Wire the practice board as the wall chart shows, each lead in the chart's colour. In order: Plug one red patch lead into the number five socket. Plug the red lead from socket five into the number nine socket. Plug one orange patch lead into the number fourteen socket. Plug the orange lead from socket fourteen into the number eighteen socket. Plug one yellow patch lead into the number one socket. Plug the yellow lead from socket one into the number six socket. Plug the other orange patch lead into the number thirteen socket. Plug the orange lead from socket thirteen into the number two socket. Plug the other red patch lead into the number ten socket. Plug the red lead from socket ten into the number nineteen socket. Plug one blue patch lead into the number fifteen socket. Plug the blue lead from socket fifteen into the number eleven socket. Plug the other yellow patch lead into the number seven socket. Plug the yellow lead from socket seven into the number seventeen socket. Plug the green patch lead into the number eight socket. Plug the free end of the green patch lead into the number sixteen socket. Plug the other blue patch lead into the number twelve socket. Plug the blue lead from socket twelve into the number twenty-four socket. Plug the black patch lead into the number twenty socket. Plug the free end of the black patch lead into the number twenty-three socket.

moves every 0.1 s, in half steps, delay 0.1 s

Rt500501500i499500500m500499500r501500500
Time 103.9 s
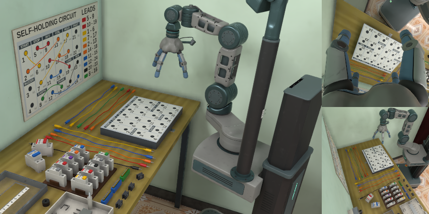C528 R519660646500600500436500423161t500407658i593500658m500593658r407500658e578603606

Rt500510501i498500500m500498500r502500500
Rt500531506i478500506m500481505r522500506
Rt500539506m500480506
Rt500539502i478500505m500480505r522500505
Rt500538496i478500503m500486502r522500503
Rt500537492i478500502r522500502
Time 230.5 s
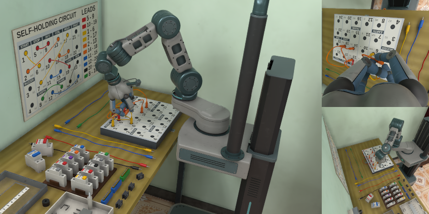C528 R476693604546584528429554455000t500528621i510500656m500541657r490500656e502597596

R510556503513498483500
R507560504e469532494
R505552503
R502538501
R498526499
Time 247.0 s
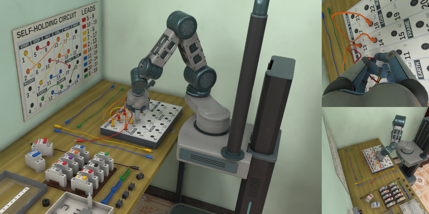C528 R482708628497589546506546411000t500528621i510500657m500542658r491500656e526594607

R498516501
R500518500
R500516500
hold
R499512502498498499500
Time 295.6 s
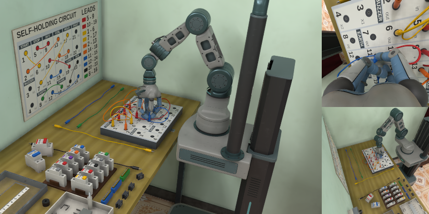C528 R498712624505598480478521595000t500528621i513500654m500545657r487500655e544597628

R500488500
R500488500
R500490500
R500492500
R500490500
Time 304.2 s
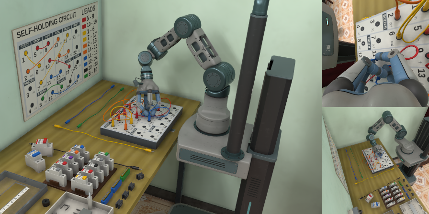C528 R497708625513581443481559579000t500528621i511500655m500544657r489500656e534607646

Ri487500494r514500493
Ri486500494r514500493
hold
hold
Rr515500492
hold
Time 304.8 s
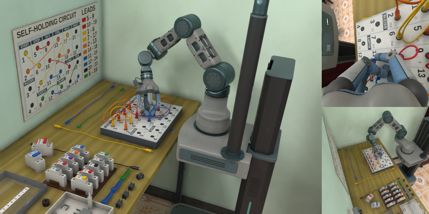C528 R497708625513581443481559579000t500528621i509500656m500544657r489500657e534607646

hold
R499508498504500499500
R499512498508500500500
R501514496512500503500
R501516496512500503500
R501516496512500503500
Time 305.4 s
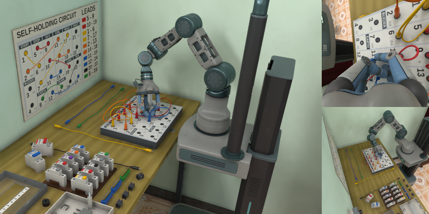C528 R497709624512585449480553583000t500528621i509500656m500542656r489500657e536605643

R501516496510500503500
hold
hold
R500504500
R500496500
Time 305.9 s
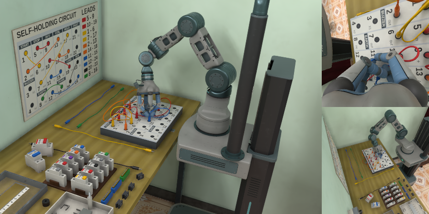C528 R497709624511587452479549585000t500528621i509500656m500543657r489500657e538604641

R500496500
hold
hold
Ri508500500r492500500
hold
Ri508500500r492500500
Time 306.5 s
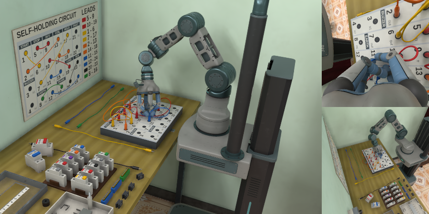C528 R497709624511587452480549585000t500528621i513500656m500545657r486500656e538603640

Ri508500499r491500500
Ri506500500r496500500
Ri503500501r499500501
hold
hold
hold
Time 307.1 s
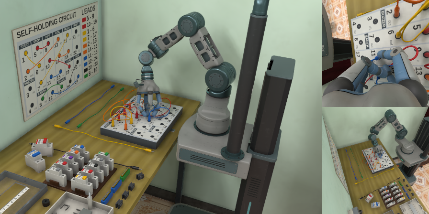C528 R497709624511587452480549585000t500528621i520500657m500545657r480500658e538603640

Ri499500500
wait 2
R500482500508500500500
R501460498518500503500
R502434492527494507500
R503418490534484511500
R501422488532466511500
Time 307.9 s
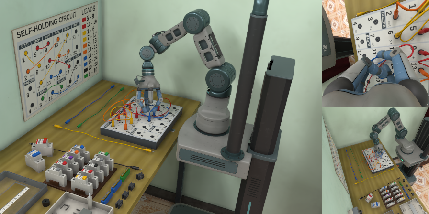C528 R497699624509594466475535590000t500528621i520500657m500545657r480500658e549594630

R501438482527448509500
R500458477520436510500
R503472474516430510500
R504484468513426512500
R503492464509426513500
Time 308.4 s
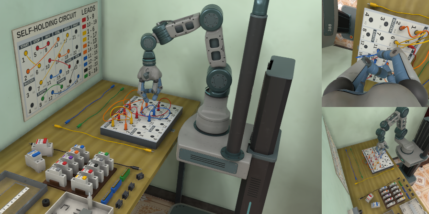C528 R498686619508599491429512570000t500528621i520500657m500545657r480500658e558590621

R504498460507426512500
R507500458503426511500
R507500458499426510500
R504498460498426508500
R504500460497426503500
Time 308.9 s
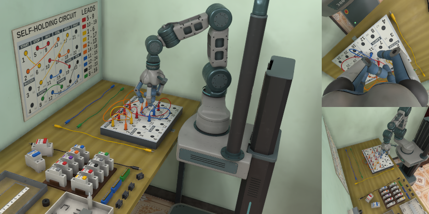C528 R499685609500600498400501509000t500528621i520500657m500545657r480500658e563588620

R504500460496424499500e493502494
R503500459496424499500
R504500460496426499500
R504500460497426497500
R502500461497424497500
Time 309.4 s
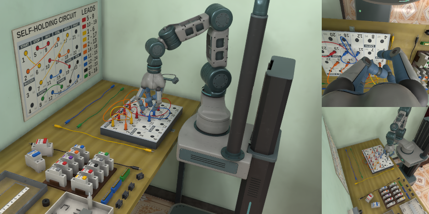C528 R500685598503600496418500443000t500528621i520500657m500545657r480500658e560589619

R503500459497424497500
R504500460497426495500
R504502460499426496500
R502506461499426498500
R503512464499424496500
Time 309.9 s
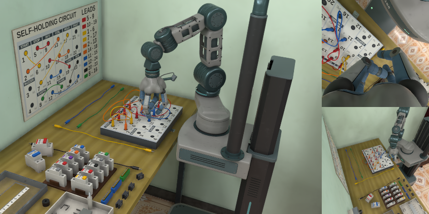C528 R502685587509600498473500404000t500528621i520500657m500545657r480500658e553589617

R502520468499424496500
R503528472499426496500
R502532476501426496500
R502532476501426496500e470506471
R502532476501424498500
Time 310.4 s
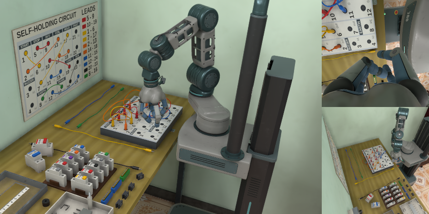C528 R502692580512599505541500409000t500528621i520500657m500545657r480500658e543590611

R505532474502424499500
R502534476502426499500
R502540478502436499500
R505542483502446499500
R503538488504464499500
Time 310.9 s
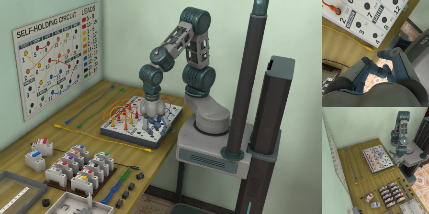C528 R503702574508599514588500452000t500528621i520500657m500545657r480500658e535591603

R500528494502482499500
R502516499500492500500
hold
R500500500
hold
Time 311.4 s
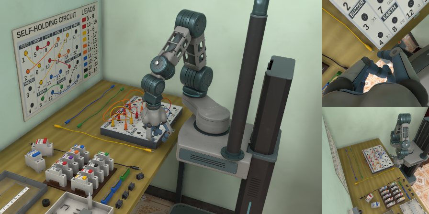C528 R503707572506598516594500465000t500528621i520500657m500545657r480500658e533592600

hold
hold
R492502500509492504500
R482504499518482509500
R474508497527474515500
R471510501532470521500
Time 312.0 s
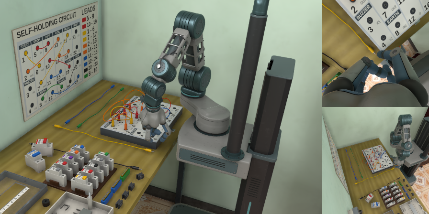C528 R500708573498596528597509476000t500528621i520500657m500545657r480500658e530593594

R470510504533466523500
R468510504530468527500
R468512504528470528500
R470516504524474527500
R481522503515482521500
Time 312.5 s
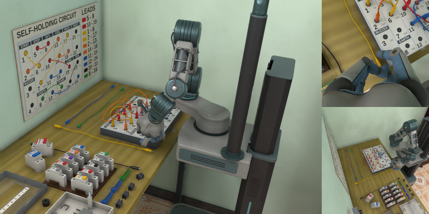C528 R490711574467582547594533508000t500528621i520500657m500545657r480500658e529598576

R491528502507490512500
R498530501
R498530499
R500524500
R500518500
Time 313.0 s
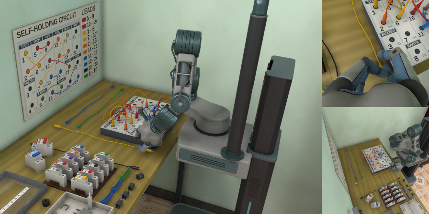C528 R489718574461578548592538513000t500528621i520500657m500545657r480500658e529603567

R499512496
R496510491
R495508486m500501501
R494506484m500503501
R492504483m500506502
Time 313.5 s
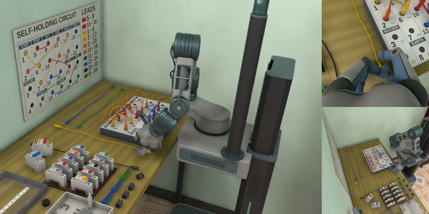C528 R488720572461579548592537513000t500528621i520500657m500544657r480500658e528605564

R492500483m500506501
R494500484e490498483
R495498486e490496483
R496486491m500503500
R501472498498500499500m500501500
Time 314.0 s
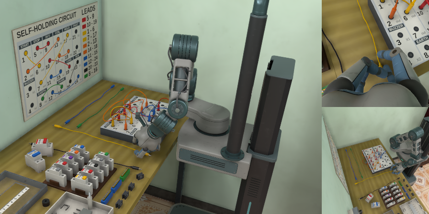C528 R487719568461579548592537513002t500528621i520500657m500549658r480500658e526604562

R506462502493504494500m500497499
R511460497485510488500
R519468497477518479500
R526478496469522475500m500498500
R526484495463526476500
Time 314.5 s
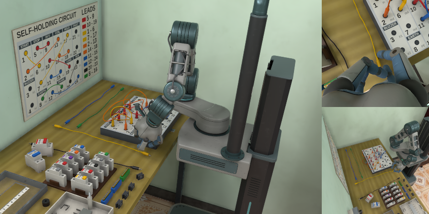C528 R491711567477590537597526498000t500528621i520500657m500546657r480500658e526595579

R528486495461528477500
R528486495460528481500
R528486497459530483500
R523488498464526486500e535494563
R517492498473520491500
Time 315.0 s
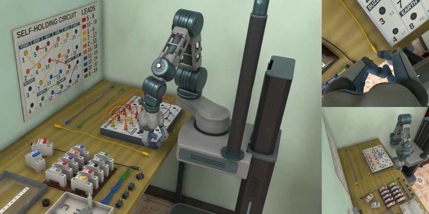C528 R499707565498600506595504468000t500528621i520500657m500545657r480500658e532591600

R511496499
R502498499494504498500
hold
R502500501500500500500
hold
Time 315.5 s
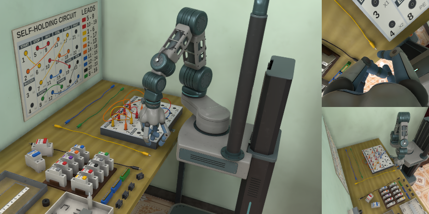C528 R500707565500600500593500463000t500528621i520500657m500545657r480500658e534590603

hold
hold
R488510507506506502500
R474522514514512504500
R462532517520516503500
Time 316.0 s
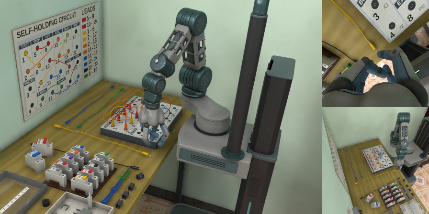C528 R498709566499600504591503460000t500528621i520500657m500545657r480500658e531591600

R459538520520518503500
R469542515514514504500
R486540507507506504500
R498534501
R500528500
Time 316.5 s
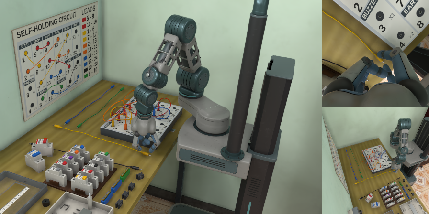C528 R491719570498599516587510452000t500528621i520500657m500545657r480500658e522596590

R500524500500500500500
R500518500
R500512500
R500506500
R500504500
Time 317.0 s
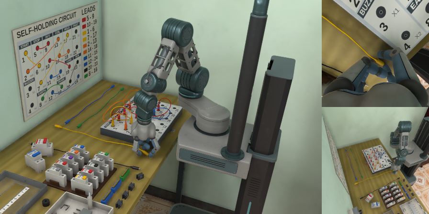C528 R491723570498599515587509452000t500528621i520500657m500545657r480500658e520598587

hold
Rm500501501
Rm500502501
Ri492500500r508500500
Ri488500497m500495501r513500496
Ri487500497m500492501r514500496
Ri487500495m500489501r513500494
Ri485500493m500488500r515500493
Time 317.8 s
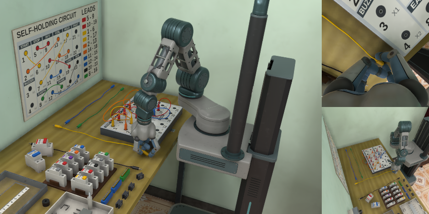C528 R492723569498599515587509452000t500528621i511500656m500543658r489500656e520598587

Ri484500491m500487498r516500491
Ri485500492m500486496
Rm500487496
Rm500489496
Rm500490496
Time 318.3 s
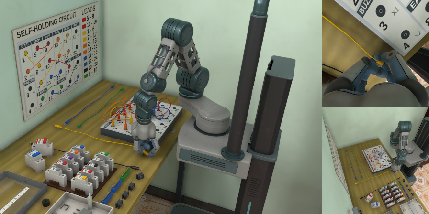C528 R492723569499599515587508452000t500528621i510500657m500542659r490500656e519598588

hold
hold
R499486502499504502500
R502462501499508502500
R507428498498518501500m500501501
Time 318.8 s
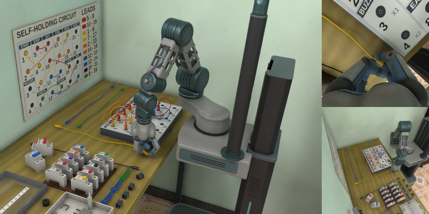C528 R491721570498599515586509450000t500528621i510500657m500537656r490500656e522596590

R514402495496528499500m500509503
R520388493496540499500m500513504
R527386491496550499500m500514503
R543404485496554501500m500504501
R556430486496556501500m500497499
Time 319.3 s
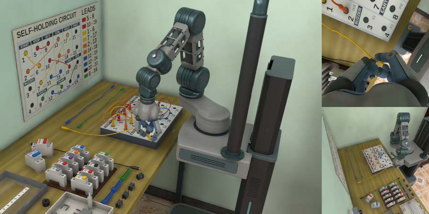C528 R497695568502599510565507424001t500528621i510500657m500548660r490500656e537589607

R550462505496556501500e552498539
R534486534494554500500
R503496573494554500500
R473500602496554501500
R459500617498554501500
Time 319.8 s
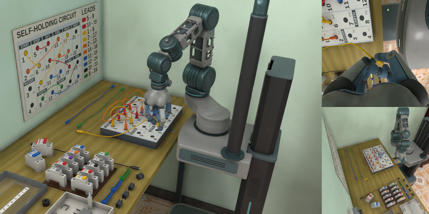C528 R504688577503600504520503402000t500528621i510500657m500544658r490500656e550588617

R458502619497554503500
R458506613497552505500
R461514599499546504500
R473518571501534504500
R482518543501522504500
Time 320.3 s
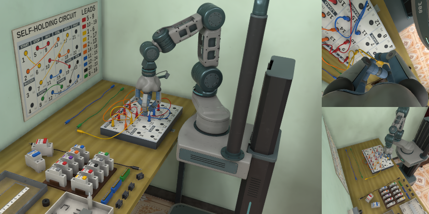C528 R493690605502600500474500403000t500528621i510500657m500544658r490500656e553589619

R493510519501512502500
hold
R500500500
hold
hold
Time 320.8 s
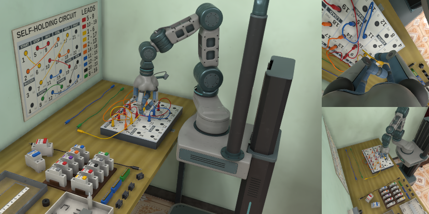C528 R492692609500600500467500406000t500528621i510500657m500544658r490500656e553589619

hold
hold
hold
R501500504516500494500
R502500509534500488500
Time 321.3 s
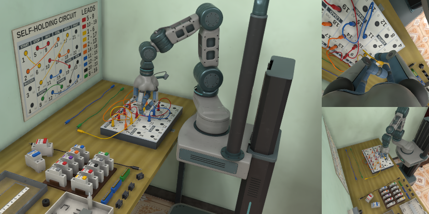C528 R492692609501600501467501406000t500528621i510500657m500544658r490500656e551589619

R502502509550500482500
R505504512559500479500
R505506514563498480500
R505512514559498480500
R505534512541500486500
